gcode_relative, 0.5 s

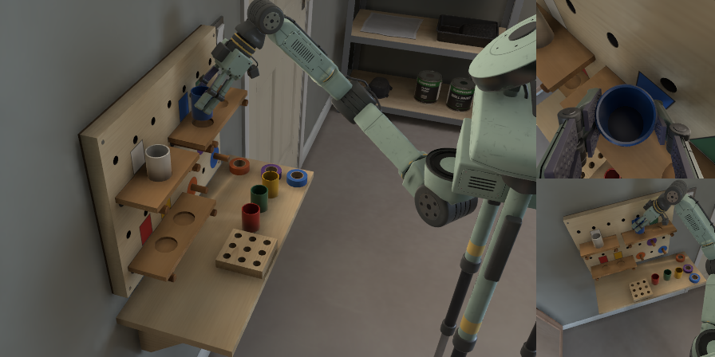R 832 53 428, 49 47 -73, 71 -71 2, 50. Base. Camera 311 1156 1100, 24 -76 -60, -95 -31 2

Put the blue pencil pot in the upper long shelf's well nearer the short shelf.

G91 G1 X2.4 Y2.6 Z-15.9 A-4.5 B4.7 C-0.2 S44.5
